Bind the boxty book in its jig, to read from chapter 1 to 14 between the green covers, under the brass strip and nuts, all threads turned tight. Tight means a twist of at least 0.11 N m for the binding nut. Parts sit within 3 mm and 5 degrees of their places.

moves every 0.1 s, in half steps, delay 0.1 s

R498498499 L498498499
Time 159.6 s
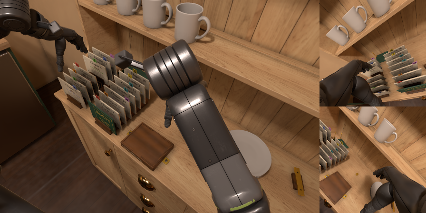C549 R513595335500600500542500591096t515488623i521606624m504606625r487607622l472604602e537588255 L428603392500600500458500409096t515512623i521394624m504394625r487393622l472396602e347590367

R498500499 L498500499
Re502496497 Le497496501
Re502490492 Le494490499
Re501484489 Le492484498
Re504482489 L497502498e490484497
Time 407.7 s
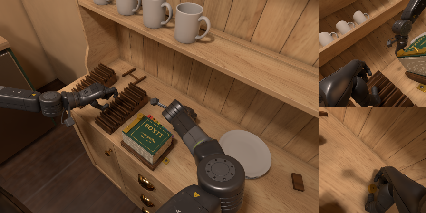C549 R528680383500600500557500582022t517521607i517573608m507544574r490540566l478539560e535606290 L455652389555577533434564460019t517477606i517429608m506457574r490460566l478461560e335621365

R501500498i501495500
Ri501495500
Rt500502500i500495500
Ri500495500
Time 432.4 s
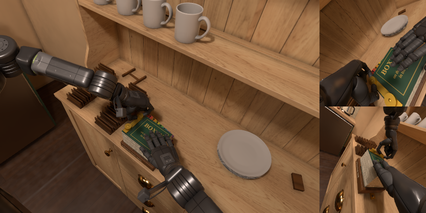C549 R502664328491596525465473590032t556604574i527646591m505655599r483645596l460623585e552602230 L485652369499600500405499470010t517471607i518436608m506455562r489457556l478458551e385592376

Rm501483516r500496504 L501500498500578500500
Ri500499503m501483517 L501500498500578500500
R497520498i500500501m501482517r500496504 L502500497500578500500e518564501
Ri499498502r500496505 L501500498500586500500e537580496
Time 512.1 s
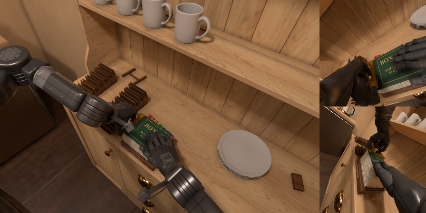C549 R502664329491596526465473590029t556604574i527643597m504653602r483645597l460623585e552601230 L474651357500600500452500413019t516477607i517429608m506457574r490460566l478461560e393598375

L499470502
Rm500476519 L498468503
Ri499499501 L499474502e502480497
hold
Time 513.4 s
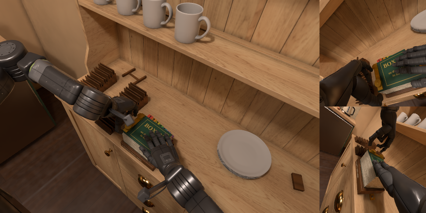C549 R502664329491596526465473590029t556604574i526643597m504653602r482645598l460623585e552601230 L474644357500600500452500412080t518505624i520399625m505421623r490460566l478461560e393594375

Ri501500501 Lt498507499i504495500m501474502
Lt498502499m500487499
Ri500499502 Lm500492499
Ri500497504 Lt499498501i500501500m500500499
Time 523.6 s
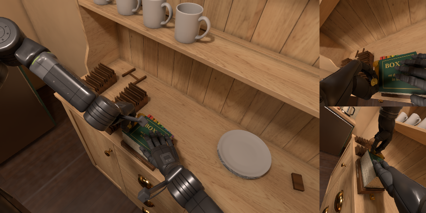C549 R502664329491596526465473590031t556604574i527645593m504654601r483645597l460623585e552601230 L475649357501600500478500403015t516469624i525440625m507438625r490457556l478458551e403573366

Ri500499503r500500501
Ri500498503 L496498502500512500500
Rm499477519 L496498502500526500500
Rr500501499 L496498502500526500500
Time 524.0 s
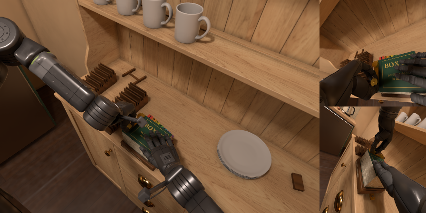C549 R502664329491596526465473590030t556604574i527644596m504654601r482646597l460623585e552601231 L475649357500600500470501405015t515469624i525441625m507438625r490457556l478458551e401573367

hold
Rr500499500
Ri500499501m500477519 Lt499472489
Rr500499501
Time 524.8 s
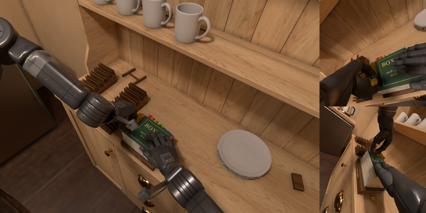C549 R502664329491596526465473590030t556604574i526644597m504654602r482645597l460623585e552601231 L475649357501600500453501412015t516469624i525440625m507438625r490457556l478458551e396574369

hold
hold
L497498501499502502500
L499498502499506502500t499479492i497511496m499511495
L499498502500514500500t499493498i499504499m500504499
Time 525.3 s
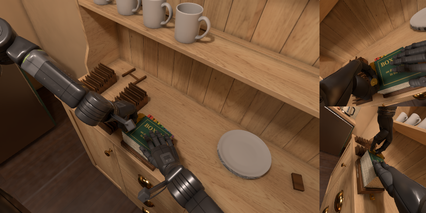C549 R502664329491596526465473590030t556604574i527644597m504653602r482645597l460623585e552601230 L475649357500600500451500413015t516469624i525440625m507438625r490457556l478458551e395574369

L496498502500520500500t500501500i500499500m500499500
L496498502500526500500
L499498502500528500500t499501500i500499500m500498500e473500508
L499498502498528499500t499502500i500499500m500498500
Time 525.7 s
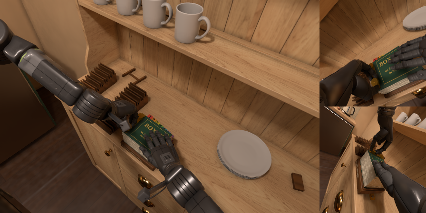C549 R502664329491596526465473590030t556604574i527644597m504653602r482645597l460623585e552601230 L475648357500600500438500421019t517471624i525438626m507436626r490457556l478458551e391575370

L499498502500526500500t498505500i500494500m500494500r500501501l500501501
Ri500499501 L499500502500520500500t498511500i500487499m500490500r500500503
L499500502500516500500t499508500i499489499r500501504l500501504
Lt500504500i499494500m500495500r500503505l501502505
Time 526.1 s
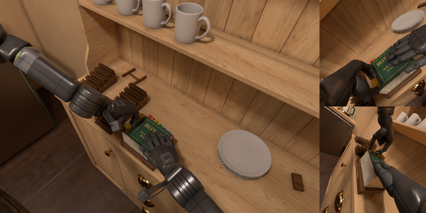C549 R502664329491596526465473590030t556604574i527644597m504653602r482645597l460623585e552601230 L475648357500600500426500432034t515478624i525429625m507429626r490458558l478459552e387575371

Lr500502506l501501506
Ll500500503
Lr500499503l500500503
L499500502500498500500t500497500i500503500m500503500r500500502
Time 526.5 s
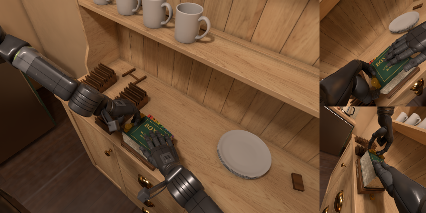C549 R502664329491596526465473590030t556604574i527644597m504653602r482645597l460623585e552601230 L475648357500600500425500434039t515480624i524426625m507426626r490460564l478460558e387576372

L499500502498482499500t500495500i499503500m500503499
L499500502498460499500t501486498i499507499m499507498r500500499l501500499e534488489
L499500502500434500500t500498500i500502500m500502500r500500501l501500501
Ri501499501 L501498503500414500500t500503500m500500501
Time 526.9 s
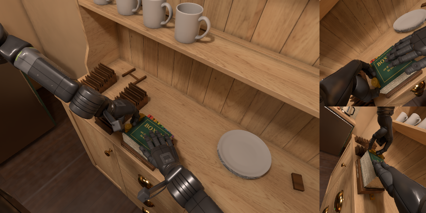C549 R502664329491596526465473590030t556604574i527643597m504653602r482645597l460623585e552601230 L474648357501600500439500421026t516472624i523431625m506431624r490460565l479461559e393574370

L502500501500404500500i500498500m500498501r500500501l500500501e587494469
L502500501500404500500
L499498502501404503500i500499500
L499498502499402502500e571514469
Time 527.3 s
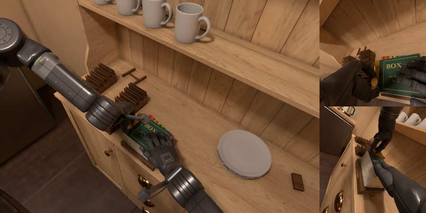C549 R502664329491596526465473590030t556604574i527644597m504653602r482645597l460623585e552601231 L475648357501600500501500400033t515477624i523430625m506429625r490460566l479461560e410574364

L499500502500402500500
L501500503500406500500
Ri500499502 L501500503500422500500e538540489
L499500502500444500500e522548501
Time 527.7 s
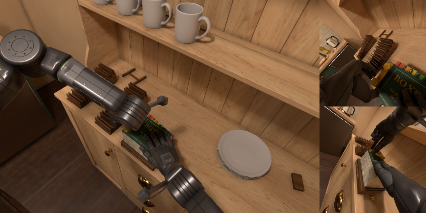C549 R502664329491596526465473590030t556604574i527644597m504654602r482645597l460623585e552601231 L475648357500600500564500424033t515477624i524429625m506429625r490460566l479461560e420580359

Rr500500499 L496500502500470500500
Ri499496503 L498500503
Ri499496504m500477520r500499500
Ri500497502r500500501
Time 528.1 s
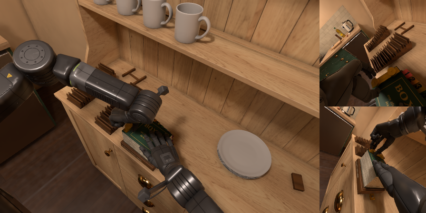C549 R502664329491596526465473590029t556604574i527643597m504653602r482645597l460623585e552601230 L475648357500600500578500437033t515477624i524429625m506429625r490460566l479461560e422584360

Ri500499500
Le501510503
Ri500498502 L500500500t500498500i500503500m500503500
Ri500499502r500500499 L499500502499500502500t500496500i500505500m500505500
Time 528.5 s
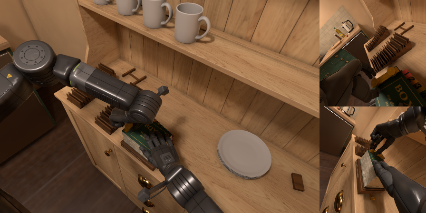C549 R502664329491596526465473590029t556604574i527643596m504654602r482645597l460623585e552601230 L475648357500600500578500437033t515477624i524429625m506429625r490460566l479461560e422585360

Rm501478519r500499500 Li500505500m500505500
Ri500498502 Lt500496500i500505500m500505500
Ri500499501 Li500505500m500505500
Lt500497500i500505500m500505500
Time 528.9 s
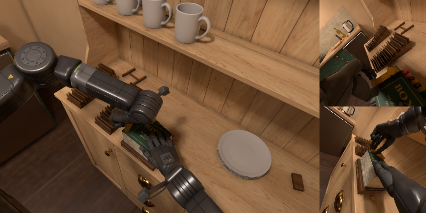C549 R502664329491596526465473590029t556604574i527643597m505654602r483645597l460623585e552601230 L475648357499600500578500437023t515473624i524435625m506435626r490460566l479461560e422585360

Ri500500501m500478519 Lt499497501i500505500m500501500
Ri500499502 Li500500499
Ri500499501 Lt500495499i499504499m500505498
Ri500499501 Lt502483494i498509497m500511496r500500497l500500498
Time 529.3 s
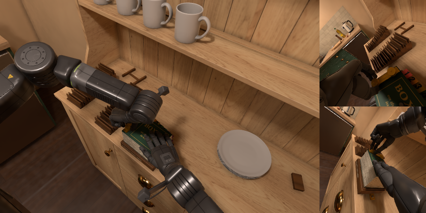C549 R502664329491596526465473590030t556604574i527644597m504654602r483645597l460623585e552601230 L475648357499600500578500437020t515472625i524437625m506437626r490460566l479461560e422585360

Lt503473489i498515495m499516493l501500497
L499500502t503472488i498516494m499516492r500500497
Lt503471488i497517494m499517492r500500497l501499497
Rm500478518 Lt502475490i497515495m500515493r500500497
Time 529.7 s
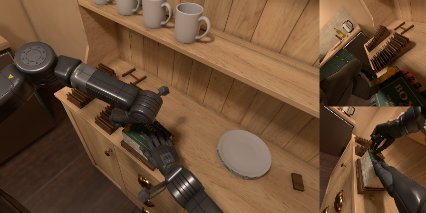C549 R502664329491596526465473590030t556604574i527644597m504654602r483645597l460623585e552601230 L475648357499600500578500437015t516469624i524439625m506439625r490460563l479461556e422585360

L499498502500504500500t500480493i498511496m500512495r500500497l500500498
L500500500500518500500r500500497l500500498
L500500500500534500500t500478492i498512496m499513495l500500498e489472499
Rm500478519 L499500502500542500500t500475491i497514495m499514494r500499497l500499498e489450491
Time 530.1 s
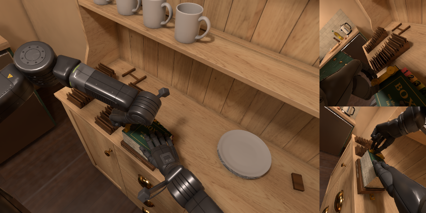C549 R502664329491596526465473590030t556604574i527644597m504653602r482645597l460623585e552601230 L475648357499600500570501428016t517469624i524439625m506439625r490460559l479460554e421583360

Rr500499502 L499500502500542500500t500473489i497516494m499515493l500499498e485454494
Rr500500501 L499500502498528499500t500471488m499516493
Lr500499499l500499499
Rm501477519 Ll500499499
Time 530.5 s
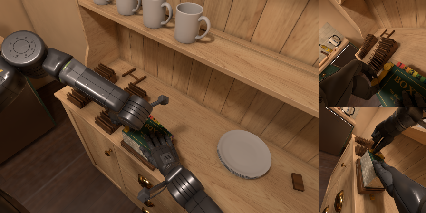C549 R502664329491596526465473590030t556604574i527644597m504654601r482645597l460623585e552601231 L475648357500600500554500416015t518469624i524439625m506439625r490459557l478459552e419577359

Rr500500499 L500500500500500500500
Rr500501499 L500500500500504500500t499471488r499499499
Rr500500499 L499500502500518500500
Rr500499501 L499500502500534500500
